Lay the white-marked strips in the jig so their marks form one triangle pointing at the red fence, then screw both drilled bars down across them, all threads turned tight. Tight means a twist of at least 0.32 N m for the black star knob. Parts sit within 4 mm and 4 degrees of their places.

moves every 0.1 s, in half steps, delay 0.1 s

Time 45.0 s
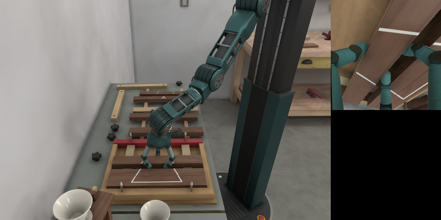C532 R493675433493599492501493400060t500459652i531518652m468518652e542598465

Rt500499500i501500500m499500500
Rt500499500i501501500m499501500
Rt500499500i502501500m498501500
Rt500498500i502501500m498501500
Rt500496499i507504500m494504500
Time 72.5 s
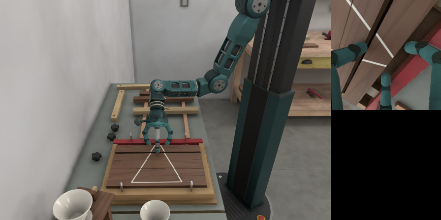C532 R493673456500596474499526596071t500457652i538522652m462522653e557619503

R500500480
R500500484
R499498494
R500496504
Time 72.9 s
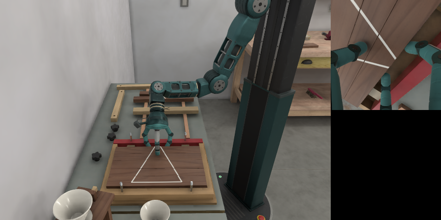C532 R493673453500597474499526597071t500457652i538522653m462522653e556619502

R499484508
R501474508
R500478504
hold
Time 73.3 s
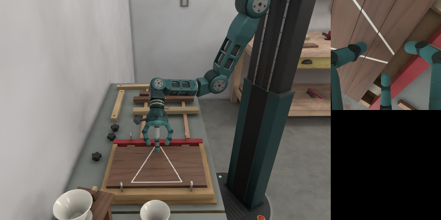C532 R493669455500596474499526596071t500457652i538522653m462522653e557619502

hold
hold
R500498522501502514500t500505500i496497500m505497500
R503496548503506530500
R508496580506508546500t500505500i496497500
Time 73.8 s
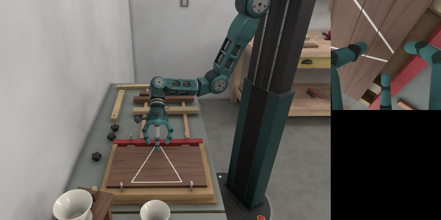C532 R493668458494596474498526597066t500459653i536521653m464521653e563621504

R510496602507508556500i496498499m504498499
R509498618511510555500t500508498i490494497m510494497
R506500624515510549500t500502499i497498499m503498499
R502502626516510539500t500499500i501501501m498501501
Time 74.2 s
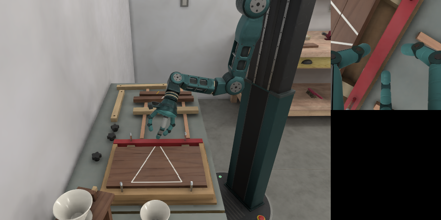C532 R493667477461590480496520598054t500464652i530518652m470517652e581624509

R500504625517510529500
R498504625520510518500t500498501
R498504627521508512500
R498504629520508504500
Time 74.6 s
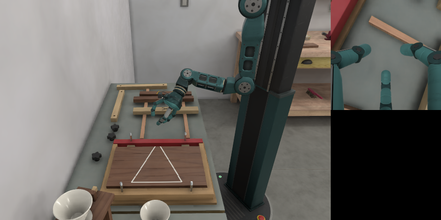C532 R493667504440580494500507600056t500463652i531518652m468518653e591624507

R496504627518508496500
R496504627517508488500
R496504629514508483500
R494506629512508475500
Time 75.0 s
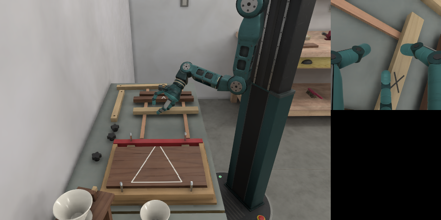C532 R493668532440580507505494600057t500463653i531518652m468518653e584624510

R494506629507508467500
R496506623500506458500
R499506611496504454500
R500506586494500458500
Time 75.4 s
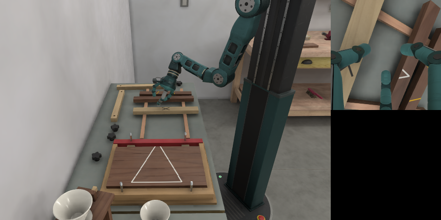C532 R493670559460591513507489599057t500463653i531518652m468518653e567620525

R502506560493500467500
R503502530494500480500
hold
hold
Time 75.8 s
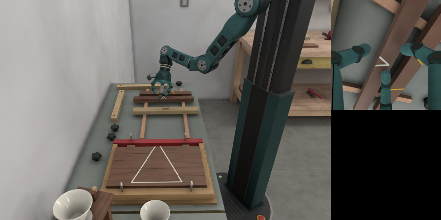C532 R494671573484598508505492600057t500463653i531518652m468518653e552611540

hold
hold
hold
R505504512495496490500
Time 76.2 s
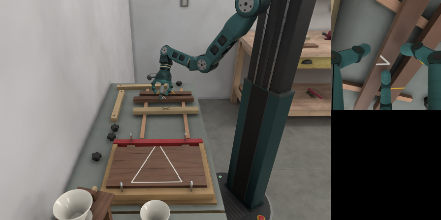C532 R494671573484598509505492600057t500463653i531518652m468518653e552611540

R514508523492492481500
R517516529490490477500
R514524525490492479500
R509526515493496487500
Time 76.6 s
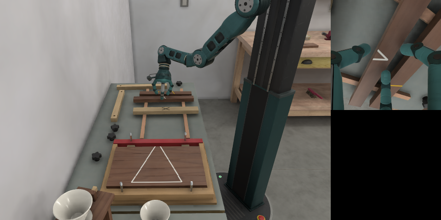C532 R496673576494600503500497600057t500463653i531518652m468518653e546604547

R504522504
R502514500
hold
hold
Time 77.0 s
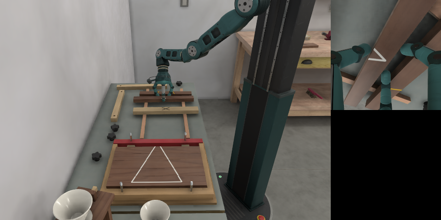C532 R498678578500600500498500600057t500463653i531518652m468518653e542598552

hold
Rt500503500i498499500m503498500
Rt500509500i493496500m507496500
Rt500512500i490494500m511494500
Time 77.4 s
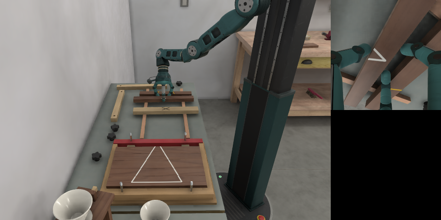C532 R498678578500600500498500600056t500464653i531518652m469518653e542598552

Rt500502499i498499499m502499499
Rt500506497i492495496m508495496
Rt500512494i485491492m515491492
Rt500515494i484491492m517490492
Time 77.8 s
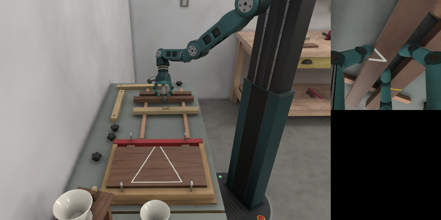C532 R498678578500600500498500600048t500467653i527516652m473516652e542598552

Rt500518494i484491494m516490494
Ri486492495m514491495
Rt500517494i487492495m513492495
Ri487491494m513491494
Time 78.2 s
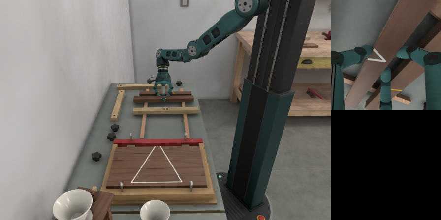C532 R498678578500600500498500600042t500467652i523514651m476514651e542598552

R500494498i487491494m513491494
R496476496i488491495m513491494
R489460489500502498500i488491495m512490494
R470466457497512494500i488490495m512490494
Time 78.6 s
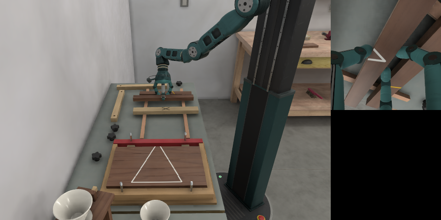C532 R497673577501600500498500600042t500467652i523514651m476514651e542599551

R454478420495520494500i488490494m512490494
R456486396496520496500i488490494m512489494
R469488386498514500500i489489494m512489494
R485486383498510504500i489489494m511489494
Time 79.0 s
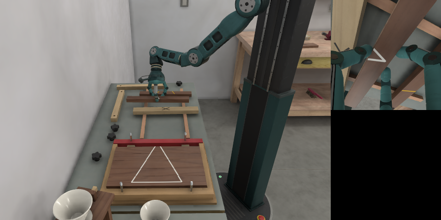C532 R489670560504600497510502599042t500467652i523513651m477514651e541603543

R495482382t500518494i489489494m511489494
R501480381496500504500i489489494m511488494
R503478383496496504500i490488495m511488495
R505478383496496502500i490488495m511488495
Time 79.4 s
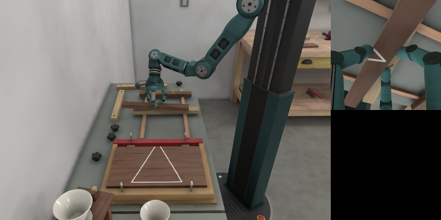C532 R488666535500600496513504599042t500467652i523513651m477514651e548613528

R507478383496494500500i490488495m510488495
R507478383494494501500i490488495m510488494
R507476383494494501500t500517494i485491493m515491493
R509476383496494500500
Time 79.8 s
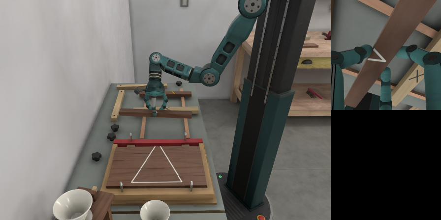C532 R489661506500600494508506599042t500467652i523513651m477513651e554618515

R509476385496494502500
R507478385494494503500
R507482385494494501500
R507490385496494500500
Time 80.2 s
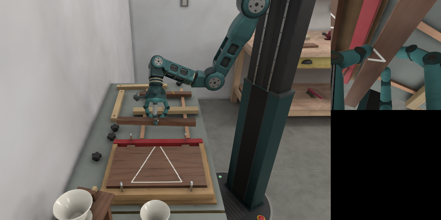C532 R491657484499600491504509600042t500467652i523513651m477513651e555619509

R508502395496494502500
R507522429496494500500
R505536465
R501526490
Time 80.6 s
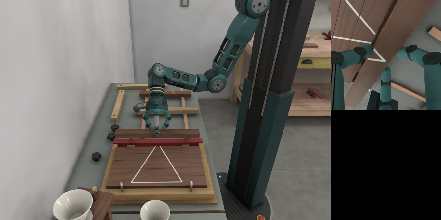C532 R492660465500599490500510599041t500466652i523513651m477513651e555618502

R500510498
hold
hold
R500512502
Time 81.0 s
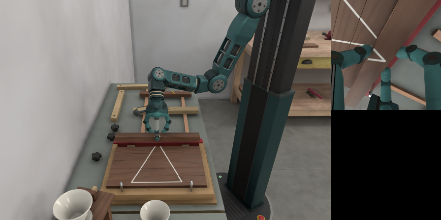C532 R492662464500599489500511599041t500466652i523513651m477513651e556619502

R502526504500498498500
R502532504
R500526502498500500500
R500520500
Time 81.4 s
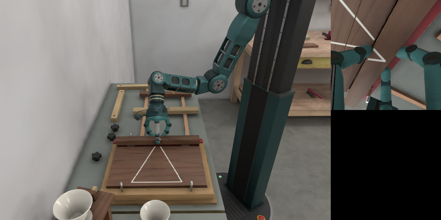C532 R493668465501599489499511599041t500466652i523513651m477513651e556619502

R502512498496500500500
R502510498490500499500
R500512502484500500500
R501512506482500500500
